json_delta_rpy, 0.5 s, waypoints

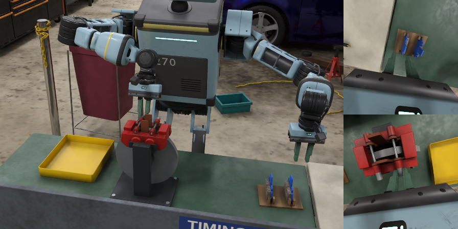R 480 -54 255, 34 0 -94, 0 -100 0, 13. L 508 507 180, -1 -1 -100, 9 -100 1, 26. Base. Camera 1724 270 932, -87 -15 -46, -19 98 2

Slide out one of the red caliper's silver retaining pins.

{"right": {"position": {"x": -36.7, "y": -0.1, "z": 0.6}, "grip": 0.00}, "left": {"position": {"x": -0.1, "y": 0.0, "z": 0.0}}, "base": {"forward": 0.2, "left": 0.0, "turn_left": 0.0}}
